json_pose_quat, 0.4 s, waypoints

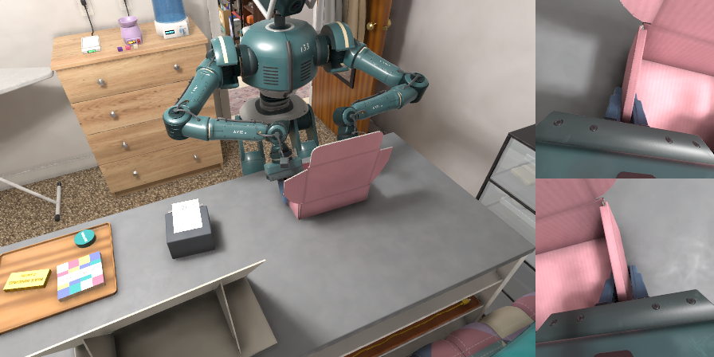R 508 -112 21, 47 5 -88, 8 -100 -1, 20. L 489 115 24, 48 4 -88, 8 -100 0, 12. Base. Camera 1260 -352 805, -73 17 -66, 25 97 -3
{"right": {"position": [0.508, -0.112, 0.021], "rotation": [0.014, -0.969, -0.040, -0.243], "gripper": 0.020}, "left": {"position": [0.489, 0.115, 0.024], "rotation": [0.008, -0.967, -0.040, -0.250], "gripper": 0.012}, "base": [0.000, 0.000, 0.000]}

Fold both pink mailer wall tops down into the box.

{"right": {"position": [0.511, -0.113, 0.015], "rotation": [0.012, -0.966, -0.038, -0.254], "gripper": 0.015}, "left": {"position": [0.491, 0.115, 0.015], "rotation": [0.011, -0.965, -0.041, -0.258]}}
